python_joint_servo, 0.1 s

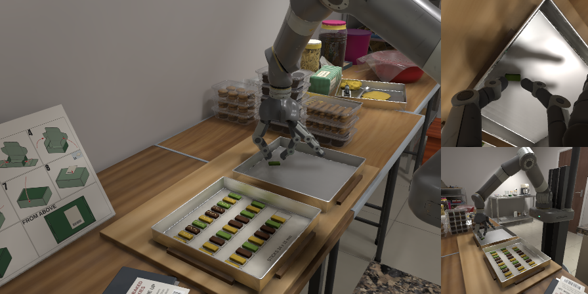R joints -36 51 -52 105 36 60 77, 598 -26 57, 1 0 -100, -70 -72 -1, 23, tips 0 -24 176, 30 125 157, 0 22 178, -30 125 157. Torso joints 665. Camera -60 897 608, 63 -65 -43, -72 -69 -1
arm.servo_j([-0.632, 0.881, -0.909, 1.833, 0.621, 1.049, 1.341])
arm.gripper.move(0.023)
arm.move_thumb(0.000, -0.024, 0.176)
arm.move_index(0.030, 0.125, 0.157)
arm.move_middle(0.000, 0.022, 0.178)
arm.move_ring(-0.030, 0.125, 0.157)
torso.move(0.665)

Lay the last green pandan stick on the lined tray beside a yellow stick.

arm.servo_j([-0.626, 0.897, -0.893, 1.840, 0.650, 1.021, 1.336])
arm.gripper.move(0.015)
arm.move_thumb(0.000, -0.019, 0.176)
arm.move_middle(0.000, 0.017, 0.178)
